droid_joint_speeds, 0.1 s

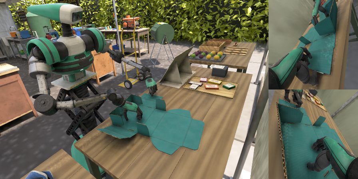R joints 40 33 -57 96 42 -54 6, 492 -42 17, 1 -1 -100, 72 69 0, 53, tips 12 10 124, 21 78 125, 4 79 125, -13 84 122, -27 86 109. L joints 6 51 -18 95 86 -41 -58, 478 265 5, 24 -11 -96, -59 77 -23, 30, tips 13 -16 107, 16 -78 108, 6 -44 74, -10 -40 66, -22 -39 60. Torso joints 288. Base. Camera 944 -679 618, -49 74 -46, 86 51 -9

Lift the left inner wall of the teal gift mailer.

[0.00, 0.00, 0.00, 0.00, 0.00, 0.00, 0.00, 0.42, 0.000, 0.000, 0.000, 0.000, 0.000, 0.000, 0.000, 0.000, 0.000, 0.000, 0.000, 0.000, 0.000, 0.000, 0.000, -0.07, -0.09, 0.26, -0.13, 0.63, -0.21, -0.47, 0.69, 0.000, 0.000, 0.000, 0.000, 0.000, 0.000, 0.000, 0.000, 0.000, 0.000, 0.000, 0.000, 0.000, 0.000, 0.000, 0.000, 0.000, 0.000, 0.00]
